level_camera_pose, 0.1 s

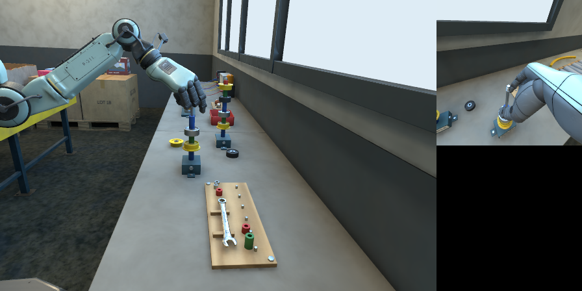R -67 176 807, 32 86 38, 76 0 -65, 29, tips 19 23 149, 19 90 150, 8 52 89, -13 48 80. Camera 394, 2 35 94, 100 -5 0
R483544452532586538576500435029t500500500i500500500m500500500r500500500

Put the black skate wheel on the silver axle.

R493537457535583542577500436043t500489500i500511500
